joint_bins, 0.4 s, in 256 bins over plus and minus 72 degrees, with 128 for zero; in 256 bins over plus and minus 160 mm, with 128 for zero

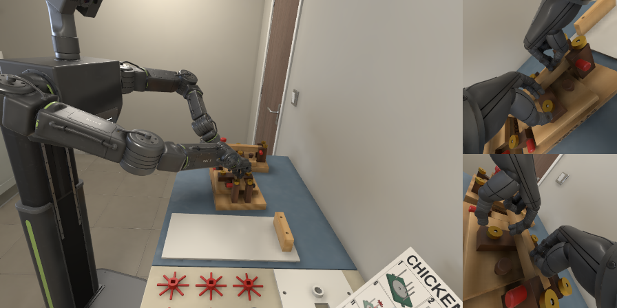R joints 69 -9 -92 48 86 -25 -15, 557 234 970, 11 26 -96, 39 88 28, 0, tips 13 36 98, 22 41 105, 4 33 101, -8 35 51, -18 34 46. L joints 82 65 -111 120 32 -64 91, 479 277 968, 0 1 -100, -96 -27 0, 36, tips 12 -14 104, 20 -63 105, 5 -63 105, -8 -34 55, -18 -32 50. Torso joints 833. Base. Camera 672 -680 1469, -16 90 -41, 97 21 10

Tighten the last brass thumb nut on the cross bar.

128 128 128 128 128 128 128 0 128 128 128 128 128 128 128 128 128 128 128 128 128 128 128 125 127 127 126 125 130 130 115 128 128 128 128 128 128 128 128 128 128 128 128 128 128 128 128 128 128 128
